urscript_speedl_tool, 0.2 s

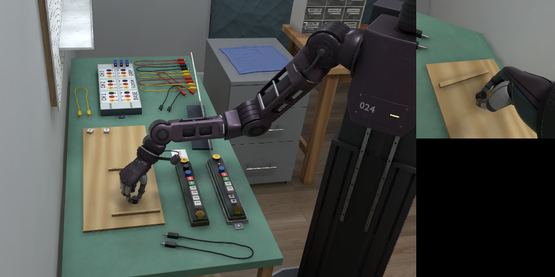R -143 871 1019, 0 100 0, -74 0 -67, 8, tips 12 25 105, 13 54 106, 6 37 62, -8 34 56, -18 33 50. Base. Camera 896, 4 54 84, 100 -7 0

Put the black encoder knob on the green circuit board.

speedl(in_tool([0.000, 0.000, 0.000, 0.00, 0.00, 0.00]), a=5)
rq_move(255)
set_thumb([0.004, 0.013, -0.009])
set_index([0.002, -0.011, -0.008])
set_middle([0.000, 0.000, 0.000])
set_ring([0.000, 0.000, 0.000])
set_little([0.000, 0.000, 0.000])
set_base([0.000, 0.000, 0.00])
